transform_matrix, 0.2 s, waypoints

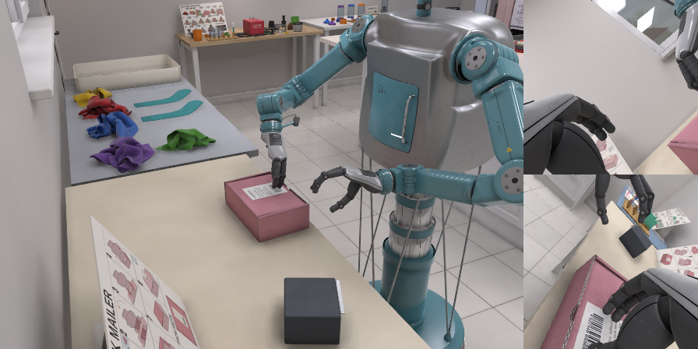R 456 -82 103, 10 -3 -99, 26 97 0, 39, tips 15 21 125, 22 74 125, 5 76 126. L 418 135 141, 78 -17 -60, -59 14 -80, 67, tips 15 -6 124, 21 -88 125, 4 -88 125. Base. Camera 958 1033 718, -34 -83 -44, -92 39 -3
right matrix: -0.961 0.259 0.096 0.456 0.257 0.966 -0.030 -0.082 -0.101 -0.004 -0.995 0.103; gripper: 0.039; thumb: 0.015 0.021 0.125; index: 0.022 0.074 0.125; middle: 0.005 0.076 0.126
left matrix: -0.219 -0.586 0.780 0.418 -0.976 0.137 -0.172 0.135 -0.006 -0.799 -0.602 0.141; gripper: 0.067; thumb: 0.015 -0.006 0.124; index: 0.021 -0.088 0.125; middle: 0.004 -0.088 0.125
base: 0.000 0.000 0.000

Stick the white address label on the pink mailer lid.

right matrix: -0.950 0.301 0.084 0.463 0.302 0.953 0.003 -0.117 -0.079 0.028 -0.996 0.130; gripper: 0.069; thumb: 0.015 0.003 0.125; index: 0.022 0.091 0.125; middle: 0.005 0.091 0.125
left matrix: -0.219 -0.586 0.780 0.418 -0.976 0.136 -0.171 0.136 -0.006 -0.799 -0.602 0.141; gripper: 0.068; thumb: 0.015 -0.005 0.124; middle: 0.004 -0.089 0.125
